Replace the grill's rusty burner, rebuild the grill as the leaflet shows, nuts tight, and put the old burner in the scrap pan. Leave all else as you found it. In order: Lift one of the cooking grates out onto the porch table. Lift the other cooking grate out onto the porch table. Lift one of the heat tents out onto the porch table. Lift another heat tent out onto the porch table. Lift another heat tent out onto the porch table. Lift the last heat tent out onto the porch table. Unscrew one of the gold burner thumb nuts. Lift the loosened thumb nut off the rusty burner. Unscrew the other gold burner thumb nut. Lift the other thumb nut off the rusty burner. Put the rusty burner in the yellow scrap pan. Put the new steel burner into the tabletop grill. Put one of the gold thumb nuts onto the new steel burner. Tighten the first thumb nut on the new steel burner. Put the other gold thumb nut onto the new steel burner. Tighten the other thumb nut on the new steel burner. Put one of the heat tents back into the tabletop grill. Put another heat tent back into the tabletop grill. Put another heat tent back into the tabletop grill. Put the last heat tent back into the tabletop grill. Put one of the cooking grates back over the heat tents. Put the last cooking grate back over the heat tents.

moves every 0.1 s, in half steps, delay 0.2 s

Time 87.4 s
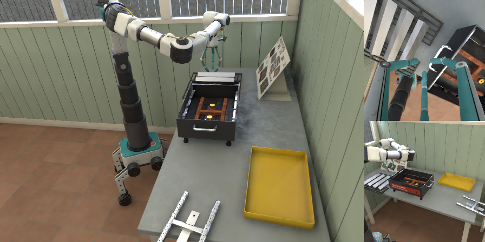C535 R532674630500600500479500402036t500475700i521512699m479512699e490612553

B484440500
B484436500
B483433500
B482430500
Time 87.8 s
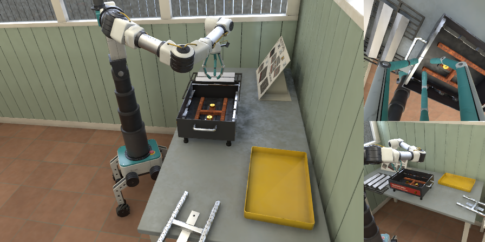C535 R532674605500600500479500402036t500475700i521512699m479512699e491612530

B482430501
B482430501
B482431500
B482432500
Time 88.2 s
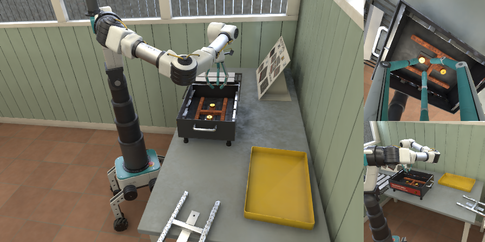C535 R534674575500600500479500402036t500475700i521512699m479512699e492612500

B483435500
B484439500
R497498505500500500500 B486444500
B487448500
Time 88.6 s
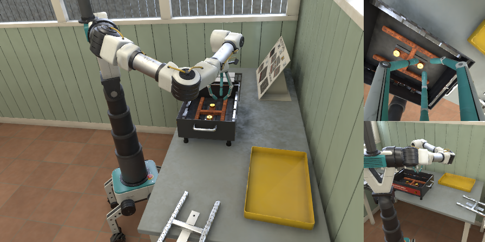C535 R535674546500600500479500402036t500475700i521512699m479512699e494612472

B488454500
B489460500
B491467500
B493473500
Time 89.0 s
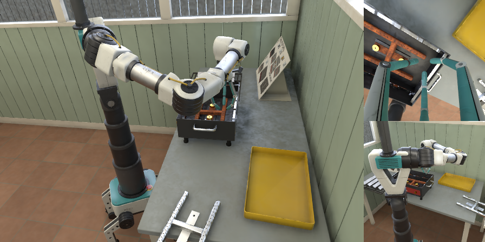C535 R535674525500600500479500402036t500475700i521512699m479512699e495612450

B496481500
B498489500
hold
hold
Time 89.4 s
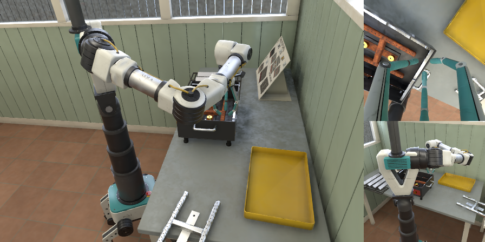C535 R536674514500600500479500402036t500475700i521512699m479512699e495612438

hold
hold
hold
hold
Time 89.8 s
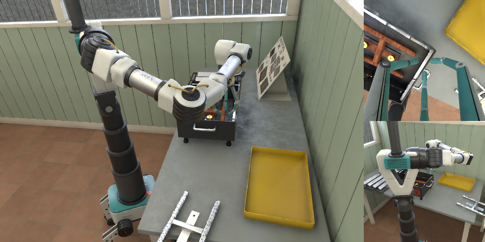C535 R536674515500600500479500402036t500475700i521512699m479512699e495612437

hold
hold
hold
hold
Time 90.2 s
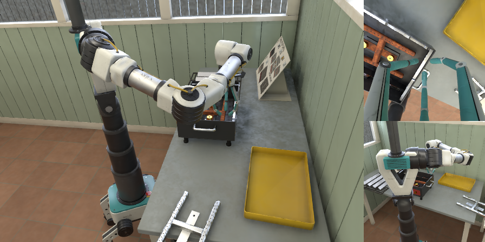C535 R536674514500600500479500402036t500475700i521512699m479512699e495612436

R496498513
R493498530
R490496557500506500500
R486496580500520500500
R485496598500558500500
R484498606500598500500
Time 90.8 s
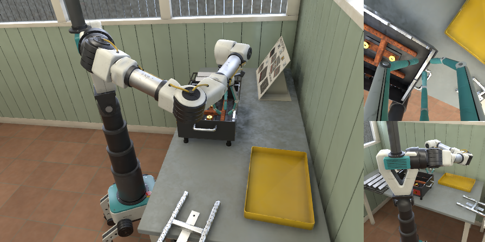C535 R535674518500600500478500402036t500475700i521512699m479512699e496612439

R484498604498630500500
R483498599498646500500e528510580
R484498594498654498500
R484496592498658498500e525494571
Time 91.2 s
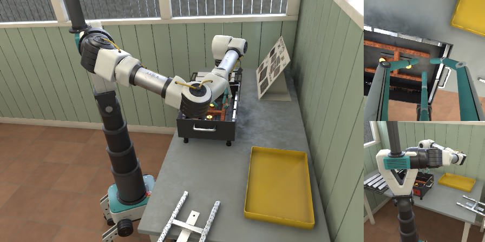C535 R533674533499600500442500419036t500475700i521512699m479512699e501616451

R484496590500660498500e521498573
R486496590500660498500e519496574
R486498590500660500500e517494574
R486498590500660500500e514498577
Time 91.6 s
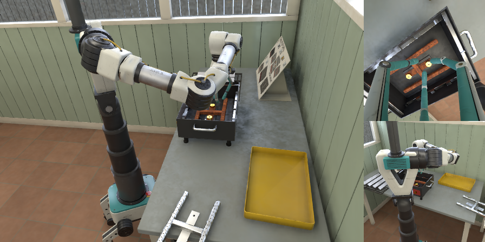C535 R531674547500600500401500488036t500475700i521512699m479512699e505616464

R486500590500660500500e510500577
R484504590500658498500e508500578
R484516592500654498500e502510581
R484536592500644498500
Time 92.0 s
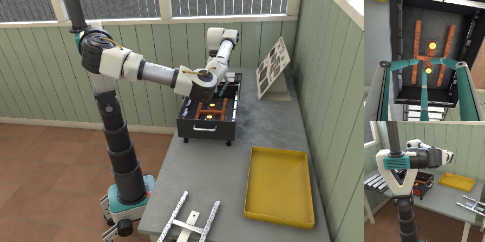C535 R530674561499600500425500566036t500475700i521512699m479512699e508616476

R487568577500612500500
R490594559500572500500
R494598534502538500500
R495586515e477548510
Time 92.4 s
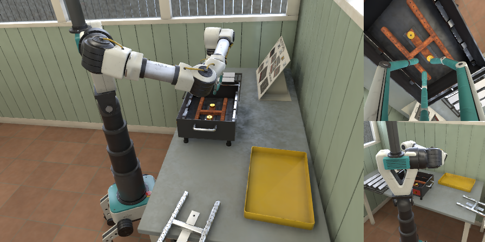C535 R528679574499600499493500600036t500475700i521512699m479512699e507619489

R495556505e482536501
Re490522500
R496510501500500498500
hold
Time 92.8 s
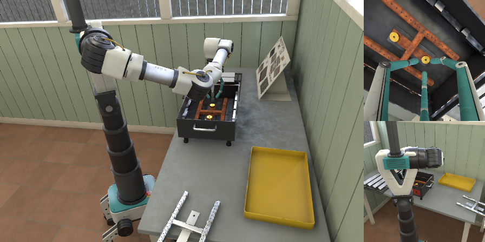C535 R527692578499600500509500600036t500475700i521512699m479512699e504626493

hold
hold
R495514507
R494530509
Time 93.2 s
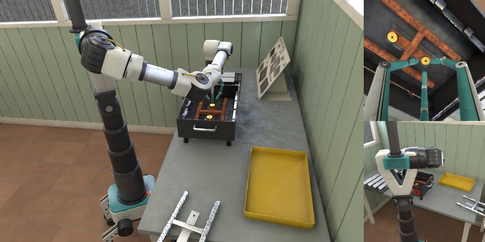C535 R527694578500600500509500600036t500475700i521512699m479512699e504627492

R494544509
R495548507
R496542503
R498534502
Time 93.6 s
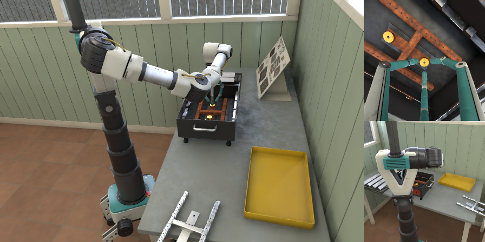C535 R527697579500600500509500600036t500475700i521512699m479512699e503628493

R498522502
hold
hold
Rt500503500i498499500m502499500
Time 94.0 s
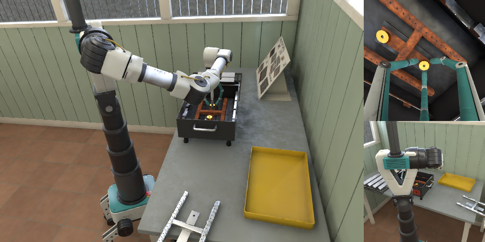C535 R527704580500600500509500600036t500475700i521512699m479512699e502631494

Rt500508500i493496500m507496500
Rt500501500i499499500m501499500
Rt500508498i490494497m510494497
Rt500516494i481489492m519489492
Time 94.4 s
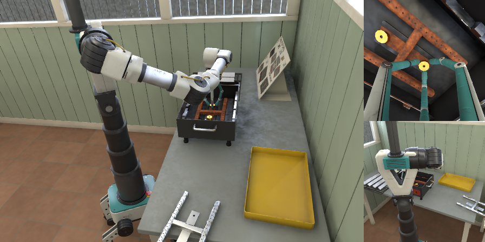C535 R527704580500600500509500600026t500480700i517510699m483510699e501631494

Rt500527490i469482486m531482486
Rt500527490i468482485m531482485
Ri468481485
Rm530483486
hold
Rm531484486
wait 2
R496496503500450500500t500523492i471483487m528485488
R496496503500402500500t500522492i473484488m526487489
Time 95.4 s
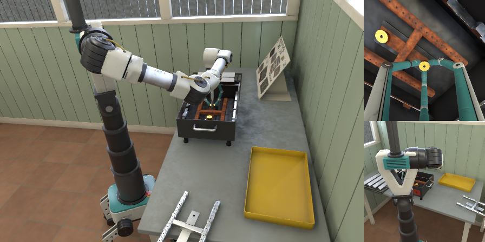C535 R527705579500600500509500600020t500483698i514508698m486507698e501631494

R496496503500360500500t500521493i475484489m526488489
R498496502500342500500t500520494i477484490m526490490
R498496500500336500500t500519493i478484490m525490490
R498496500500334500500i478485490
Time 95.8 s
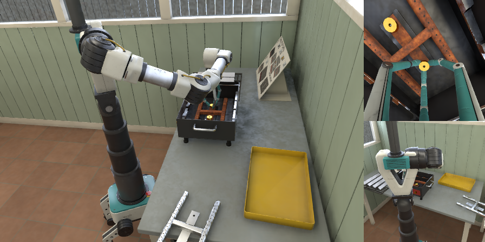C535 R526705580500600500472500596020t500483698i514509698m485507698e503629494

R498496500500334500500t500519494m523490491
R498496500500334500500
R498496500500332500500
R498498500500332500500t500517494i478485490
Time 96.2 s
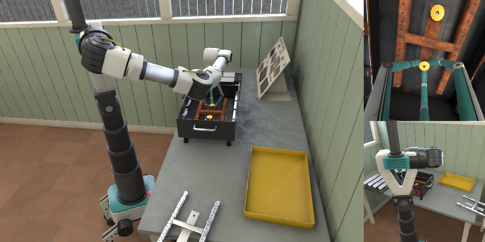C535 R526704580500600500408500540020t500483698i515509698m486508698e505624494

R498496500500332500500
R498496500500334500500
R498496500500334500500
R498496502500334500500
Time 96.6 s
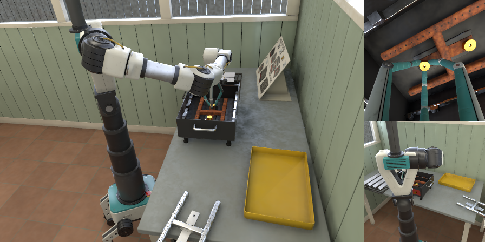C535 R526704580500600500411500454020t500483698i515509698m486508698e506620494

R498496502502334500500t500516495
R500496502502332500500m523490491
R498496502502332500500
R498498502500332500500
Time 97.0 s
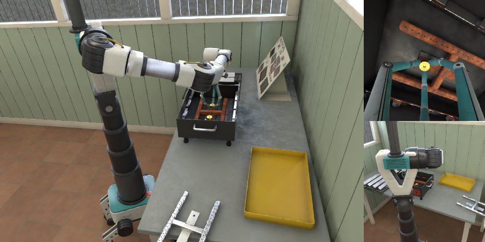C535 R526704579500600499479499402021t500483698i514509698m486509698e508617494

R498496502500334500500
R498496502500334500500
R499496504500334500500
R499496504500332500500
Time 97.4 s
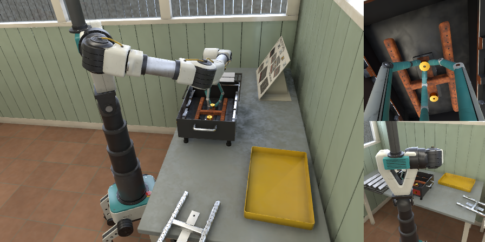C535 R526704579500600500563500422021t500483698i514509698m486509699e509614494

R499498504500332500500
R499498504500332502500
R499496504500334502500
R497496505500350502500t500512496i484488493m518493493
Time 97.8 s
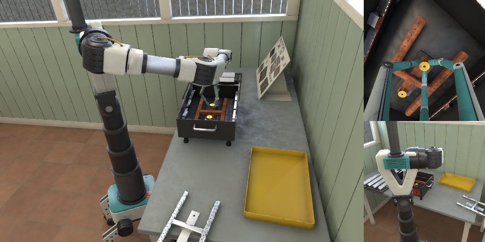C535 R526704579500600500600500499021t500483698i514509698m486508698e510611494

R496496503500432500500t500504499i494496498m506498498
R496498503500528500500t500499500i500501500m499500500
R496498503500608500500i501501500m499501500
R496498503500648500500t500499500i501501500m499501500
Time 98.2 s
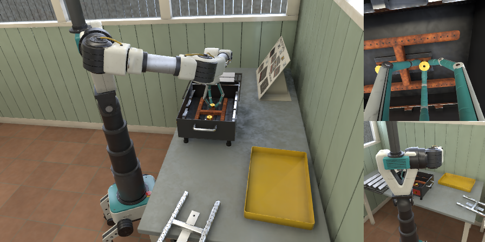C535 R527704579500600500572500569022t500482699i515509698m485508699e510609495

R496498503500662500500t500499500i502501500m499501500e495520493
R498498500500666500500m499500500
R498498500500668500500i501501500m499500500
R496498501500668500500
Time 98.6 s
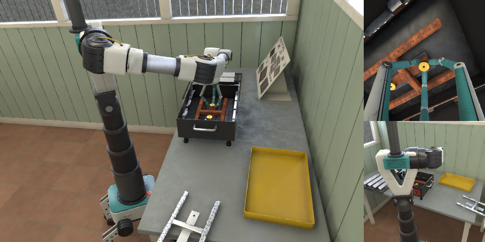C535 R527704580500600500599500513026t500480699i517510699m483510699e510611495

R496498501500670498500m499500500
R498498500500670498500t500499500i501501500m498501500
R496498501500670500500
R498498500500668500500t500499500i502500500
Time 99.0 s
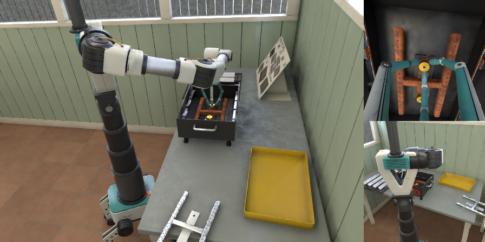C535 R527704580500600500572500431029t500479699i518511699m482511699e509614494

R496498501498668500500t500499500
R498498502498668500500t500499500
R496498503498670500500i501501501
R496498501500670500500e489528498
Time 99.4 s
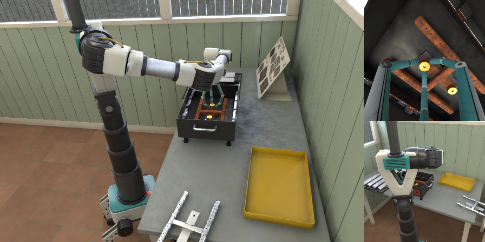C535 R526704579500600500491500400032t500478699i519511699m480511699e508616493

R498498500500670498500t500499500
R498498500500668498500
R498498500498668500500
R498498502498668500500
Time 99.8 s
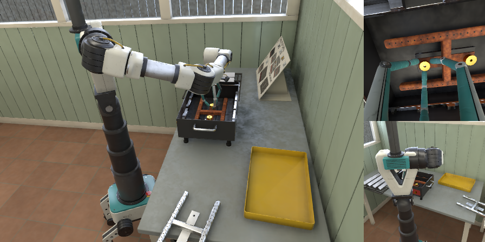C535 R526704580500600500416500445033t500477699i521512700m480511699e507620493

R498498502498670500500
R498498502500670500500
R496498501500670498500
R498498500500668498500
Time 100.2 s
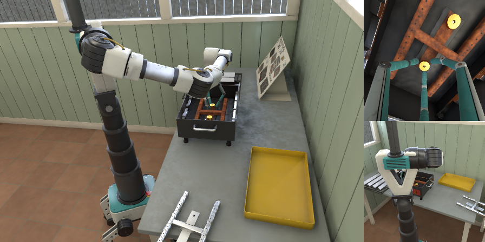C535 R527704580500600500405500531034t500476699i521512700m480511699e505624494

R498498500500668500500
R498498500500660500500t500502501i497498500m501499501
R498498500500620500500t500507501i495497500m506496501
Rt500506500i495497500m504498500
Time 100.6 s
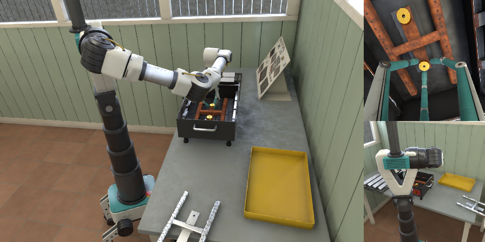C535 R527704580500600500465500594034t500476699i521512700m480511699e503628493

Rt500506500i495497500m505497500
R496498503500510500500t500503499i498499499m502499499
Rt500509497i489494496m511493496
Rt500517494i480489492m519488492
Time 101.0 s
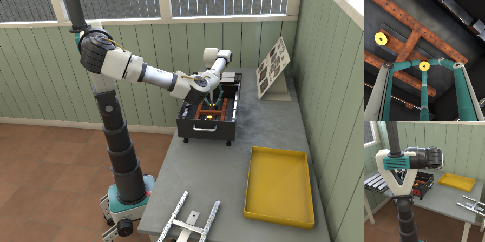C535 R527704579500600500515500599024t500481700i516509700m484509700e502631493

Rt500521492i475486489m525485489
hold
Rm524487490
hold
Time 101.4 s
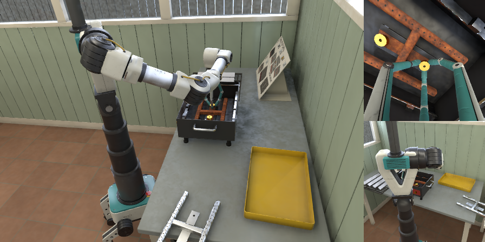C535 R527704579500600500517500599021t500483699i515509699m486507699e502631494

hold
R496496503500450500500
R496496503500400500500
R496496503500358500500
R496496503500340500500i478484490m526490489
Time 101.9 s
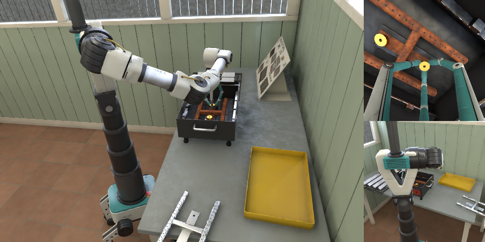C535 R527704579500600500513500599020t500483699i514509699m485507699e502630493

R496496503500334500500
R496496503500332500500
R496496503500332500500
R496496503500330500500
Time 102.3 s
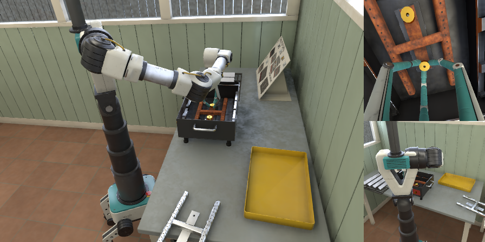C535 R527704579500600500439500580020t500483699i514509699m485507699e504626493

R496496501500330500500
R496496501500330500500
R498496500500332500500i477483489m525490490
R498496500500332500500
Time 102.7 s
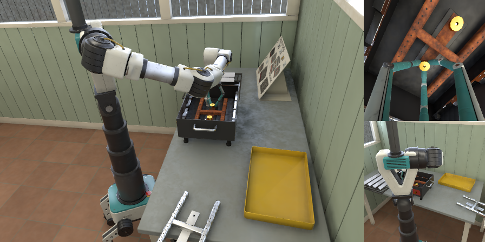C535 R526704580500600500400500502020t500484699i515509699m486507699e506622494

R498496500500332500500
R498496500502330500500
R498496500502330500500
R498496500502330500500
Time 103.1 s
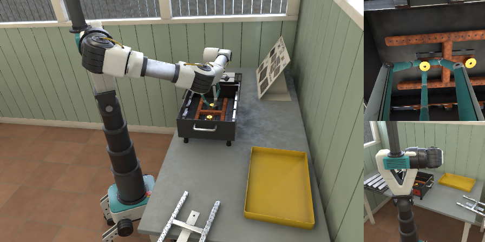C535 R526704580500600499436500423020t500484699i515509699m486508699e507618494

R498496500500330500500
R500496502500330500500
R500496502500332500500
R500496502500332500500
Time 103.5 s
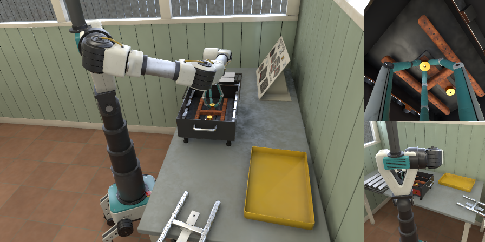C535 R526704579500600500520500402020t500484699i515509699m486508699e508615494

R500496502502332500500
R499496504502330500500
R499496504500330500500
R499496504500330500500
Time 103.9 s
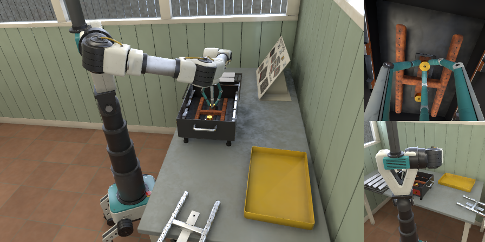C535 R526704579500600500589500454020t500484699i515509699m486508699e509612494

R499496504500330500500
R499496504500348502500t500514496i482487493m520492493
R497496505500430500500t500505499i494496498m507497498
R497496505500528500500t500499500i500501500m499500500
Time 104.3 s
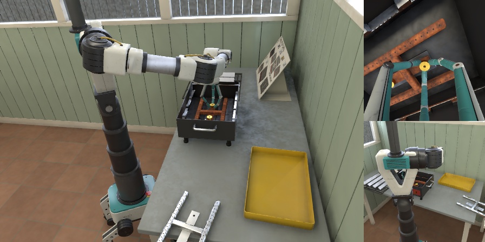C535 R526704579500600500591500541020t500484699i515509699m486508699e510610494

R497496505500606500500i501501500m499501500
R496498503500648500500t500499499i501501500m499501500e495520495
R496498503500662500500i502501500m499501500
R496498501500668500500t500497500i503502500m497501500
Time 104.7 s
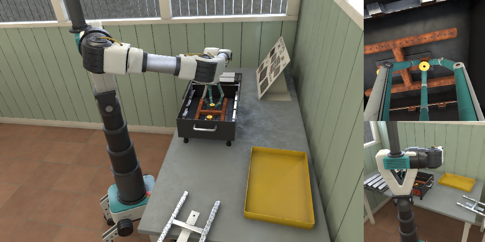C535 R527704579500600500585500553025t500481700i516510699m484509700e510609495

R496498501500668500500m497501499
R496498501500670500500t500499500
R498498500500668500500t500499500
R498498502500670498500i501500500m499501500
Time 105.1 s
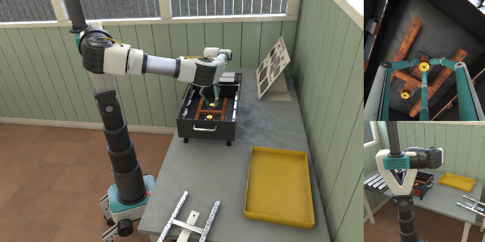C535 R526704580500600500595500469031t500478699i519511699m481511699e509612494

R498498500500668500500
R496498501498670500500
R496498501498668500500
R498498500498670500500
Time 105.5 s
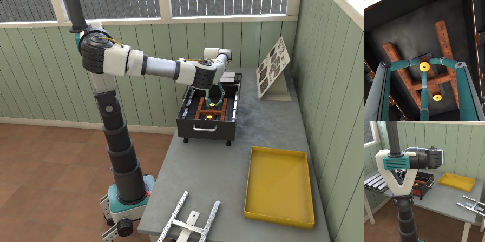C535 R526704580500600500535500406033t500477699i520512700m480512699e509615494

R498498502500668498500
R498498500500670498500
R498498500500668498500
R498498500500670500500
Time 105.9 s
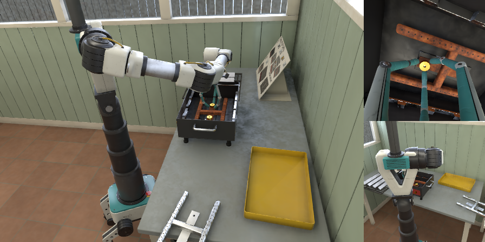C535 R526704580500600500449500414033t500477699i520512700m480512699e508618494

R496498501500668500500e488530500
R498498502500670500500
R496498503498668500500
R496498503498670500500
